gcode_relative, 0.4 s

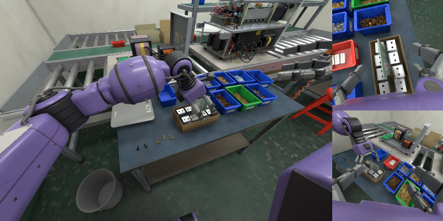R 425 -473 306, 76 45 -47, 51 -86 -1, 128. L 528 -297 101, 0 -51 -86, -100 -2 1, 128. Camera 226 -26 473, 64 -23 -74, -33 -94 0

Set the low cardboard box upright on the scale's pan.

T1 G91 G1 X0.0 Y0.0 Z0.0 A0.0 B0.0 C0.0 S128.0
T2 G91 G1 X0.2 Y2.0 Z-33.0 A-9.5 B-0.1 C0.1 S128.0
